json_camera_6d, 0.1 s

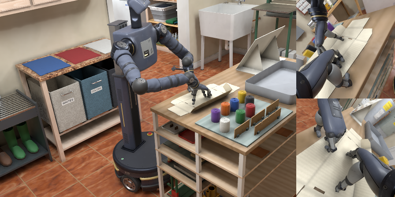R 334 5 2049, 12 88 45, 76 -38 53, 96, tips 13 -17 121, 20 104 125, 2 110 123, -13 108 121, -28 104 102. L 290 -30 2157, 10 91 39, -19 -37 91, 25, tips 16 -19 107, 17 -75 108, 6 -43 74, -10 -40 67, -22 -39 60. Base. Camera 973, -9 -89 -45
{"right": {"position": [0.334, 0.005, 2.049], "rotation": [-0.636, -0.279, 0.720, 0.762, -0.377, 0.527], "gripper": 0.096, "thumb": [0.013, -0.017, 0.121], "index": [0.020, 0.104, 0.125], "middle": [0.002, 0.110, 0.123], "ring": [-0.013, 0.108, 0.121], "little": [-0.028, 0.104, 0.102]}, "left": {"position": [0.290, -0.030, 2.157], "rotation": [-0.976, 0.170, -0.136, -0.191, -0.368, 0.910], "gripper": 0.025, "thumb": [0.016, -0.019, 0.107], "index": [0.017, -0.075, 0.108], "middle": [0.006, -0.043, 0.074], "ring": [-0.010, -0.040, 0.067], "little": [-0.022, -0.039, 0.060]}, "base": [0.000, 0.000, 0.000]}

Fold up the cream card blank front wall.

{"right": {"position": [0.328, 0.028, 2.062], "rotation": [-0.645, -0.295, 0.705, 0.758, -0.361, 0.543], "gripper": 0.094, "thumb": [0.015, -0.011, 0.123], "index": [0.021, 0.107, 0.124], "middle": [0.004, 0.107, 0.124], "ring": [-0.013, 0.108, 0.121], "little": [-0.028, 0.105, 0.102]}, "left": {"position": [0.297, -0.022, 2.154], "rotation": [-0.976, 0.168, -0.140, -0.194, -0.372, 0.908], "gripper": 0.025, "thumb": [0.016, -0.019, 0.107], "index": [0.016, -0.075, 0.108], "middle": [0.006, -0.043, 0.074], "ring": [-0.010, -0.040, 0.067], "little": [-0.021, -0.039, 0.060]}, "base": [0.000, 0.000, 0.000]}
